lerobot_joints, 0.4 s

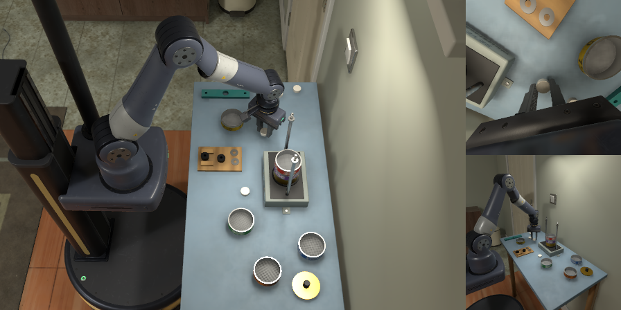R joints -19 40 89 0 51 -34, 489 152 43, 0 1 -100, -80 59 0, 26. Torso joints 428. Base. Camera 390 -737 1284, 0 54 -84, 100 2 1
{"j1.pos": -19.3, "j2.pos": 39.8, "j3.pos": 89.1, "j4.pos": 0.4, "j5.pos": 50.6, "j6.pos": -34.4, "grip.pos": 24, "t1.pos": 427.7, "forward.pos": 0.0, "left.pos": 0.0, "turn_left.pos": 0.0}

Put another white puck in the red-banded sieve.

{"j1.pos": -14.5, "j2.pos": 27.1, "j3.pos": 93.3, "j4.pos": 0.4, "j5.pos": 59.3, "j6.pos": -39.1, "grip.pos": 16, "t1.pos": 427.8, "forward.pos": 0.0, "left.pos": 0.0, "turn_left.pos": 0.0}
